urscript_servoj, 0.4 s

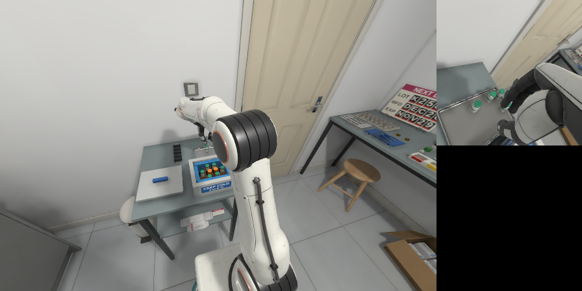R joints -11 21 90 -59 70 68, 703 16 163, 1 2 -100, 53 -85 -1, 24, tips 21 44 176, 34 90 178, 9 89 178, -14 57 94, -31 56 82. Torso joints 494. Base. Camera 23 135 710, 73 -20 -65, -26 -97 0
servoj([-0.1997, 0.3696, 1.5770, -1.0271, 1.2214, 1.1904])
rq_move(211)
set_thumb([0.021, 0.044, 0.176])
set_index([0.034, 0.090, 0.178])
set_middle([0.009, 0.089, 0.178])
set_ring([-0.014, 0.057, 0.094])
set_little([-0.031, 0.056, 0.082])
set_torso([0.494])
set_base([0.000, 0.000, 0.0000])

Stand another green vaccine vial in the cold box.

servoj([-0.1740, 0.5205, 1.4705, -1.0140, 1.0355, 1.1264])
rq_move(210)
set_thumb([0.021, 0.044, 0.177])
set_little([-0.030, 0.055, 0.085])
